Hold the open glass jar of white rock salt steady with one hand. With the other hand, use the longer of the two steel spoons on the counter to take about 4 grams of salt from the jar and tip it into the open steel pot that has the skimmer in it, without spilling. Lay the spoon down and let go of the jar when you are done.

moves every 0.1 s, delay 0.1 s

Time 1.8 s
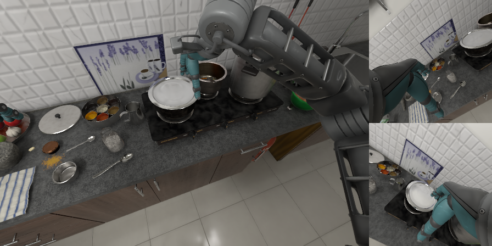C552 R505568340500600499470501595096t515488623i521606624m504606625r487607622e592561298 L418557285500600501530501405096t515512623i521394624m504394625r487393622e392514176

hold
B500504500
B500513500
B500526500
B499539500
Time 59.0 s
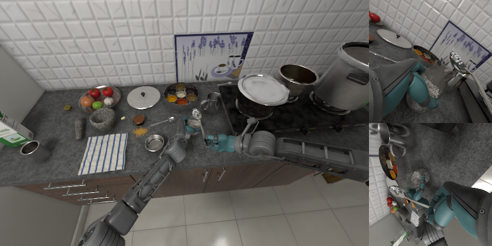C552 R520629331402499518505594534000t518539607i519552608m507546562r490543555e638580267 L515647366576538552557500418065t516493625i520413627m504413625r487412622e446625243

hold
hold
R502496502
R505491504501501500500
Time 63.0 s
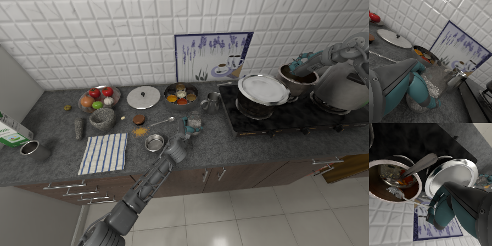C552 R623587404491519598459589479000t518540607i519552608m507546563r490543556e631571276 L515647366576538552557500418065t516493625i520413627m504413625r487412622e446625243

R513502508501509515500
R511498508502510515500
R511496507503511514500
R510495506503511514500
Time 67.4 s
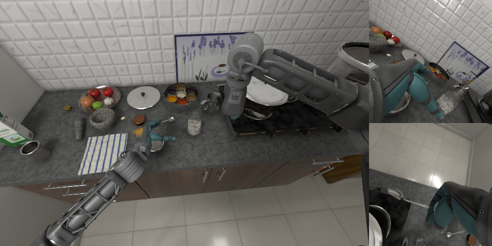C552 R544601343517581556488558419000t518540606i519552607m507546563r490543556e609565294 L479626341576538553557500418096t516513623i521395625m504394625r487393622e402620223

R463545474486489489500t502509495i502490493e458497517 L469479478e471481477
R465549477486489488500t502511494i503489492e453501516 L470480478500500500500e472480476
R468554482486488488500t501511494e449508514 L470480478e474479475
R473557488487488489500e447512511 L470480479e476477474
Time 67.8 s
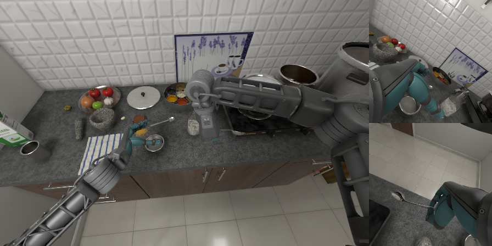C552 R527621331524588541512540409000t518539607i519552608m507546562r490543555e591564301 L466617331576538553557500418096t516513623i521395625m504394625r487393622e389613213

R481561497488490490500t502513492i503487490m500500501e450520506 L473482481e479478475
R489561504491492492500t502515491i503485489 L478485484e483481478
R495552506495495495500t503517489i504484487r500500501 L485490489e489486485
R499540505498497498500t503519488i504482486 L491493493
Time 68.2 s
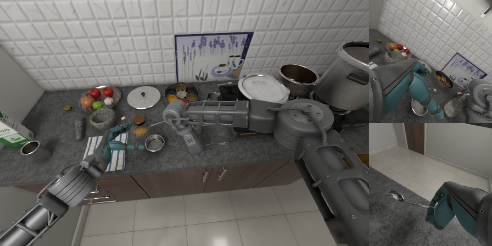C552 R519647328532590530531520407000t518539607i519552608m507546562r490543555e569573304 L454609322576538553557500418096t516513623i521395625m504394625r487393622e380603203

R501528503
R501519501
R500512501t502517489i504484487 L500501500
R500509500t502513493i503487491m500500499r500500499
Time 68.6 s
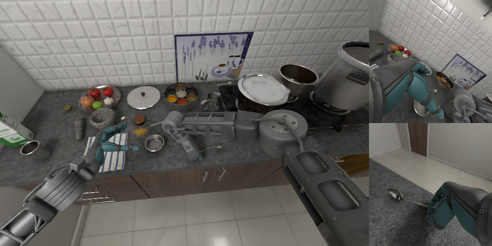C552 R519661329533590529534517407000t518540607i519552608m507546563r490543556e564580304 L452607320576538553557500418096t516513623i521395625m504394625r487393622e379601200

R500506500t501508496i502491494
R500504500
hold
hold
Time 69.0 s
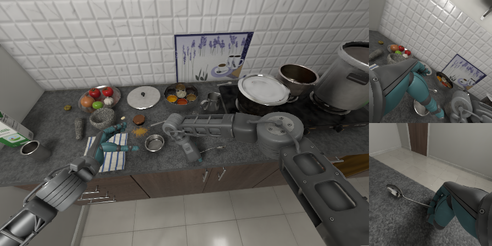C552 R519664329533590529534517407000t518540607i519552608m507546562r490543555e563582303 L452607320576538553557500418096t516513623i521395625m504394625r487393622e379601200

hold
Rt501507497i502492495m500500501
Rt501505498i502494496
Rt501503499i501495497
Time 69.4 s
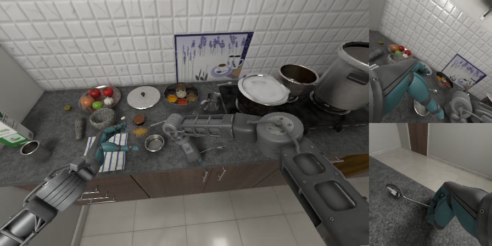C552 R519664329533590529534517407000t518539607i519552608m507546562r490543555e563582303 L452607320576538553557500418096t516513623i521395625m504394625r487393622e379601200

Rt500502499i500496497r500500501
Ri499497498m499499502r500499502
Rt500502499m499499503r500499503
Ri501498499m500499504r500499503
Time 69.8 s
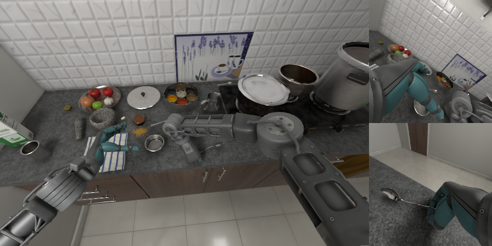C552 R519664329533590529534517407000t518538607i519552608m507545563r490543556e563582303 L452607320576538553557500418096t516513623i521395625m504394625r487393622e379601200

Rr500499503
hold
R500500499
hold
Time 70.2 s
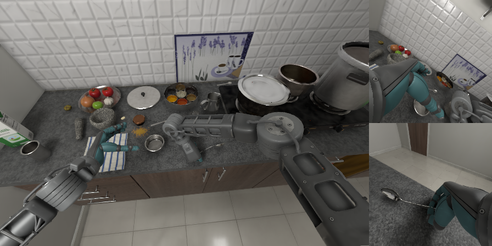C552 R519664329533590529534517407000t518538607i520552608m507544567r490541560e563582303 L452607320576538553557500418096t516513623i521395625m504394625r487393622e379601200

hold
hold
Ri500498499m500500501
Rt500501500i500499500m500500501
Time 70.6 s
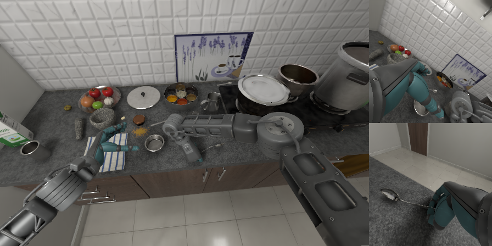C552 R519664329533590529534517407000t518538607i520552608m507544567r490541560e563582303 L452607320576538553557500418096t516513623i521395625m504394625r487393622e379601200

Rt500499500i500501500m500500499
Rt500496500i500504500m500500499
Rt500494501i500507499
Rt499486499i498517499m500499504r500499503
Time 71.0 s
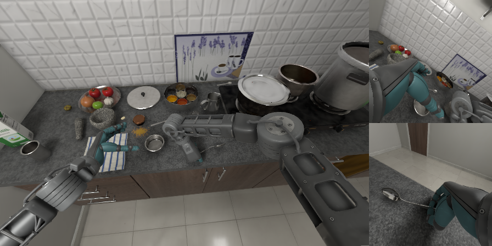C552 R519664329533590529534517407000t518537607i520554608m507544567r490541560e563582303 L452607320576538553557500418096t516513623i521395625m504394625r487393622e379601200

Rt499487499m500499505r500499504
Rt500493499i498508500m499500506r500499505
R500501500t500499500i498503501
Rt500502500r500500502 L500500500
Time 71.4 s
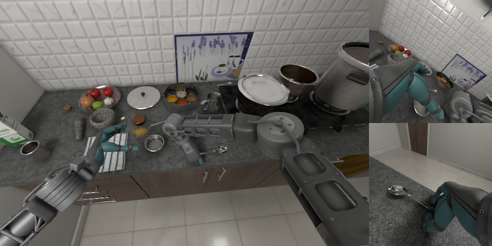C552 R519664329533590529534517407016t517524606i518568607m507543571r490540563e563582303 L452607320576538553557500418096t516513623i521395625m504394625r487393622e379601200

Rm500500501
hold
hold
R499499499
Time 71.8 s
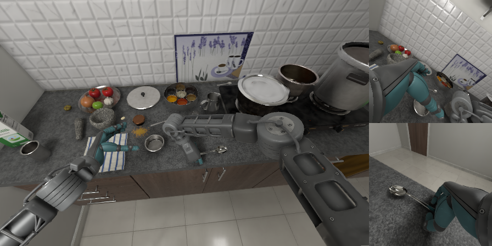C552 R519664329533590529534517407016t517525606i517569607m506544574r490540566e563582303 L452607320576538553557500418096t516513623i521395625m504394625r487393622e379601200

R499497499
R500492500
R500487501i500499500
R501482500
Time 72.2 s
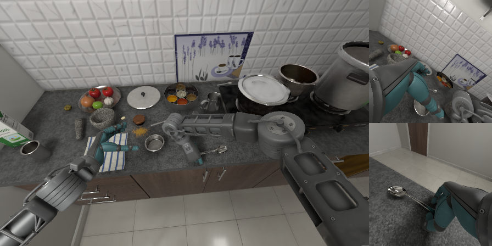C552 R519662329533590529534517407016t517525606i517570608m506544574r490540566e564581304 L452607320576538553557500418096t516513623i521395625m504394625r487393622e379601200

R502478498
R505472497
R509467496
R511464494e516471501 Le500500500
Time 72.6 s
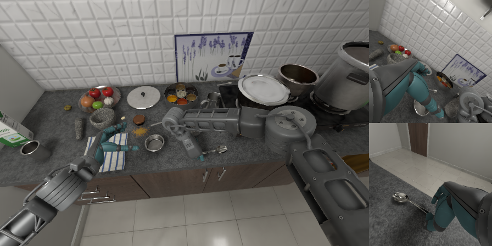C552 R519654329533590529534518407016t517525606i517569608m506544574r490540566e568576304 L452607320576538553557500418096t516513623i521395625m504394625r487393622e379601200

R512464493e515466499
R511467494e513471498
R510474495e511476497
R507482496e506484498
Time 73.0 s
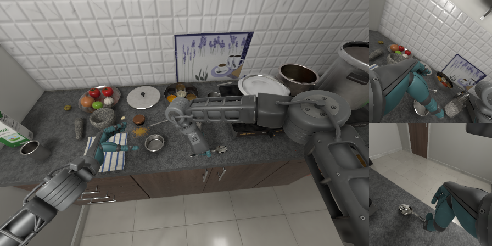C552 R524637326532590529534518408016t517525606i517569608m506544574r490540566e575563304 L452607320576538553557500418096t516513623i521395625m504394625r487393622e379601200

R504489498e503492499
hold
hold
R500500500
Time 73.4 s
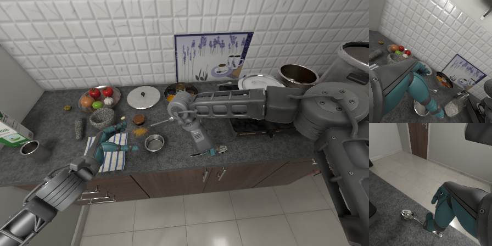C552 R527632325533590529534518407016t517525606i517569608m506544574r490540566e577558303 L452607320576538553557500418096t516513623i521395625m504394625r487393622e379601200

hold
hold
hold
hold
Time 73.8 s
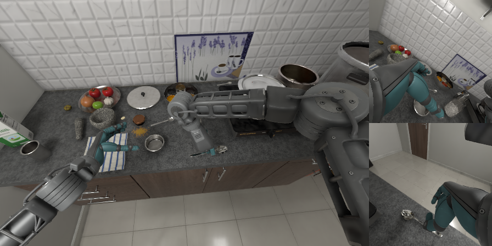C552 R527632325533590529534517407016t517525606i517569608m506544574r490540566e577558303 L452607320576538553557500418096t516513623i521395625m504394625r487393622e379601200

hold
hold
hold
hold
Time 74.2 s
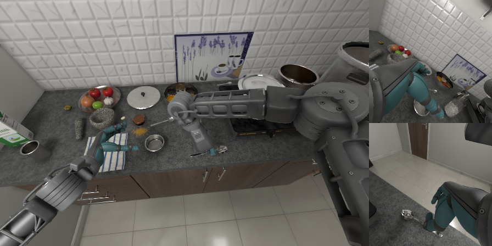C552 R527632325533590529534517407016t517525606i517569608m506544574r490540566e577558303 L452607320576538553557500418096t516513623i521395625m504394625r487393622e379601200

hold
hold
hold
hold
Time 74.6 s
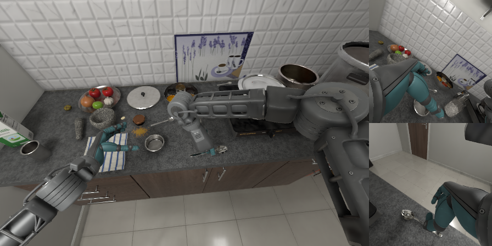C552 R527632325533590529534517407016t517525606i517569608m506544574r490540566e577558303 L452607320576538553557500418096t516513623i521395625m504394625r487393622e379601200

hold
hold
hold
hold
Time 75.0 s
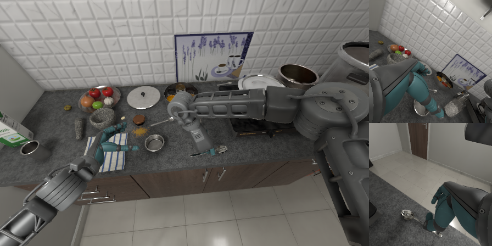C552 R527632325533590529534517407016t517525606i517569608m506544574r490540566e577558303 L452607320576538553557500418096t516513623i521395625m504394625r487393622e379601200

hold
hold
hold
hold
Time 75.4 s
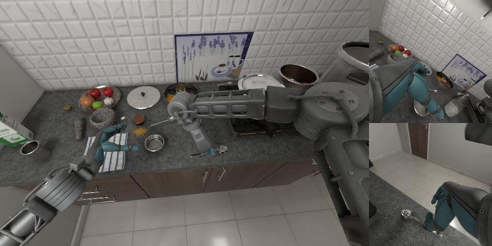C552 R527632325533590529534517407016t517525606i517569608m506544574r490540566e577558303 L452607320576538553557500418096t516513623i521395625m504394625r487393622e379601200

hold
hold
hold
hold
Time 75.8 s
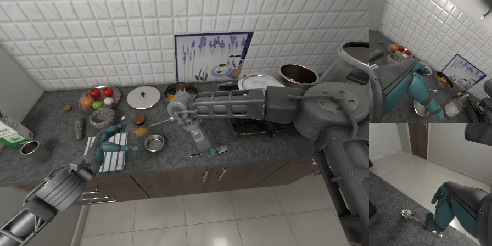C552 R527632325533590529534517407016t517525606i517569608m506544574r490540566e577558303 L452607320576538553557500418096t516513623i521395625m504394625r487393622e379601200

hold
hold
hold
hold
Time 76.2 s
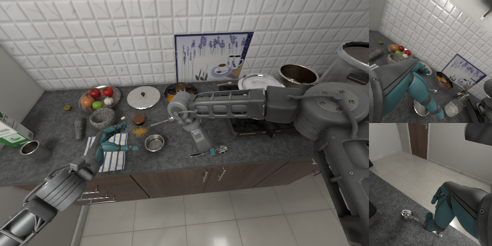C552 R527632325533590529534517407016t517525606i517569608m506544574r490540566e577558303 L452607320576538553557500418096t516513623i521395625m504394625r487393622e379601200

hold
hold
hold
hold
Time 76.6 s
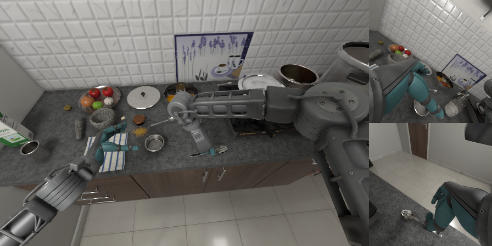C552 R527632325533590529534517407016t517525606i517569608m506544574r490540566e577558303 L452607320576538553557500418096t516513623i521395625m504394625r487393622e379601200

hold
hold
hold
hold
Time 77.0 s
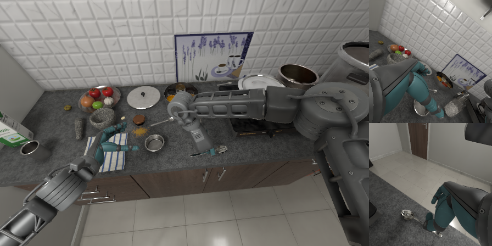C552 R527632325533590529534517407016t517525606i517569608m506544574r490540566e577558303 L452607320576538553557500418096t516513623i521395625m504394625r487393622e379601200

hold
hold
hold
hold
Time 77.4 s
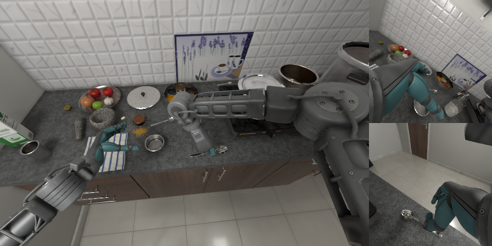C552 R527632325533590529534517407016t517525606i517569608m506544574r490540566e577558303 L452607320576538553557500418096t516513623i521395625m504394625r487393622e379601200

hold
hold
hold
hold
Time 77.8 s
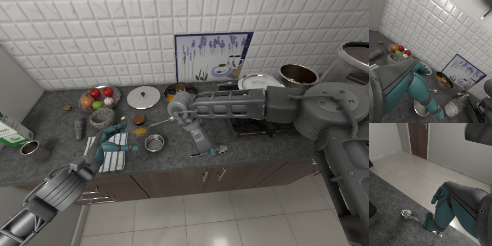C552 R527632325533590529534517407016t517525606i517569608m506544574r490540566e577558303 L452607320576538553557500418096t516513623i521395625m504394625r487393622e379601200

hold
hold
hold
hold
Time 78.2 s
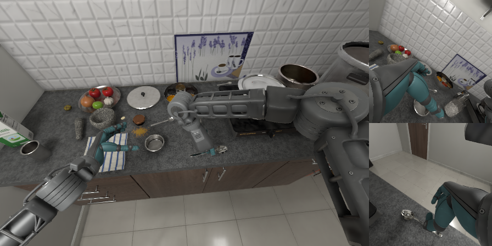C552 R527632325533590529534517407016t517525606i517569608m506544574r490540566e577558303 L452607320576538553557500418096t516513623i521395625m504394625r487393622e379601200

hold
hold
hold
hold
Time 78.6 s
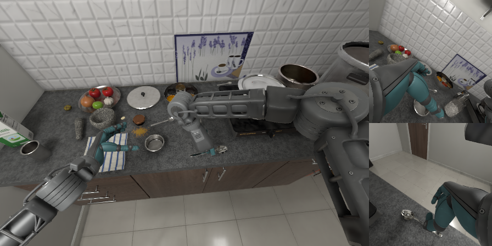C552 R527632325533590529534517407016t517525606i517569608m506544574r490540566e577558303 L452607320576538553557500418096t516513623i521395625m504394625r487393622e379601200

hold
hold
hold
hold
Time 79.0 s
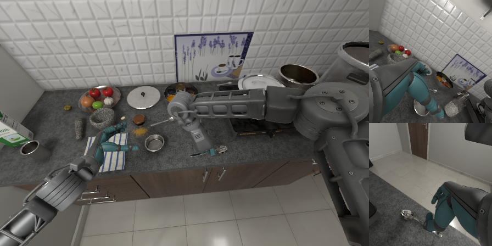C552 R527632325533590529534517407016t517525606i517569608m506544574r490540566e577558303 L452607320576538553557500418096t516513623i521395625m504394625r487393622e379601200

done
